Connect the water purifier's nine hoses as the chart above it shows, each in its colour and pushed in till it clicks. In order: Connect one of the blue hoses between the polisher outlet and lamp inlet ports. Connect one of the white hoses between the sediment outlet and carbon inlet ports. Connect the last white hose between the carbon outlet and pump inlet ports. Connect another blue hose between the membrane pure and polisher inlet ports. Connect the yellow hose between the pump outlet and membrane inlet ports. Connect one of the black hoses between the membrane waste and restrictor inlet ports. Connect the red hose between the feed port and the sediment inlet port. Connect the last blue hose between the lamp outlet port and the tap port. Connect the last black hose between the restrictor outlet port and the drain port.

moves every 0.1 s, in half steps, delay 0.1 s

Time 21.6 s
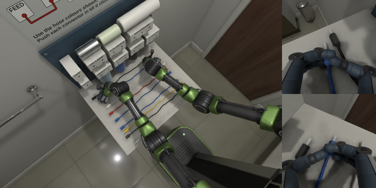C574 R533745385544570557588478459001t500489626i512499626m488514632e594704295 L437745313436569467476523594000t500508625i512503626m488485630e525702242

Rt500499502i500511503m500500499
Rt500498502i500511503
R503500501t500498502i500509503m500498499
R507500503t500498501
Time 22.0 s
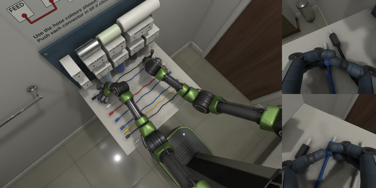C574 R533745385544570557588478459010t500486628i512510628m488517631e594704295 L437745313436569467476523594000t500508625i512503626m488485630e525702242

R508502505
R508500505
R507502503
R504502500
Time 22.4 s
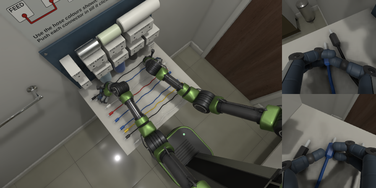C574 R534745386544570557588478459014t500484629i512515630m488516631e595705295 L437745313436569467476523594000t500508625i512503626m488485630e525702242

R502504499
Rt500502501i500497501m500497501
R502502499t500504501i500496501m500496501
Ri500495500
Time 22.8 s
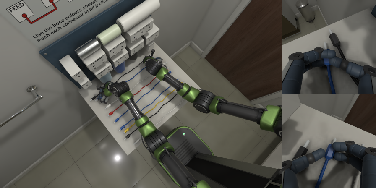C574 R534746386544570557588478459014t500484629i512515630m488515630e595705295 L437745313436569467476522594000t500508625i512503626m488485630e525702242

Rt500499500i500495500m500499500
Ri500495500m500500499
Rt500499499i500495500
Ri500495500
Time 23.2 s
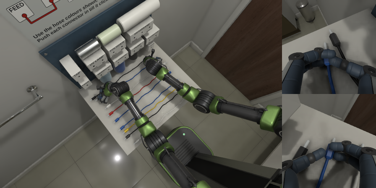C574 R534745386544570557588478459010t500485630i512509631m488515630e595705295 L437745313436569467476522594000t500508625i512503626m488485630e525702242

Rt500507496i500496498m500495498
Rt500514491i500493495m500490495
Rt500519486i500489492m500486492
Rt500515489i500491494m500486492
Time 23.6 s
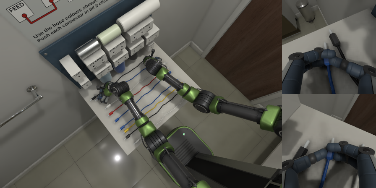C574 R534746386544570557588478459002t500490627i512503627m488514630e595705295 L437745313436569467476522594000t500508625i512503626m488485630e525702242

Rt500513492i500495498m500483491
Rt500510495i500496498
hold
Ri500495497m500482490
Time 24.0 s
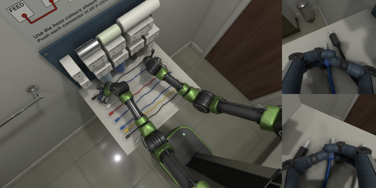C574 R534746386544570557588478459000t500492625i512499625m488515630e595705295 L437745313436569467476522594000t500508625i512503626m488485630e525702242

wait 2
R502496499 L503498498
R501486497t500511495m500481489 L507490496503502501500
R500470496502496503500 L511476491505504501500
R498456492501492506500t500508497i500497499m500483490 L514460485508506502500t500489494i500506497
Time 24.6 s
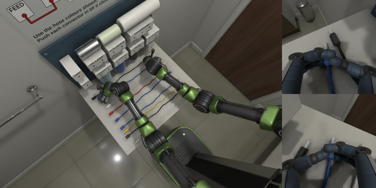C574 R534745386544570557588478459000t500492625i512499625m488515631e595705295 L438745313436570467476522594000t500508625i512503626m488486631e525703242

R497444490502488511500t500504499i500499500m500485491 L518450475514508503500t500492497i500503499m500513493
R495438491503484512500t500501501i500502501m500487492 L523450468519512505500t500496499i500501500m500510495
R494434490503480517500 L526450458525516503500
R494434490502476520500i500501500 L531450451530518503500t500493497i500502499m500511494
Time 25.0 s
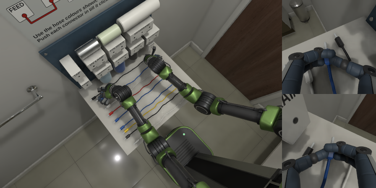C574 R533735385534571561593484466000t500491628i512500627m488514631e598707294 L441736309433571479482512598000t500509626i512503627m488486631e529710234

R493430488501474525500t500505498i500499500 L533448445533522504500t500491495i500504498m500513493
R492428486501470525500 L535446446535524504500t500490493i500506496m500514492
R487428482500468528500 L532442455536528502500t500489492i500507495m500516491
R482430478500466528500t500506497m500487492 L525442468535530500500t500487491i500508495m500517490
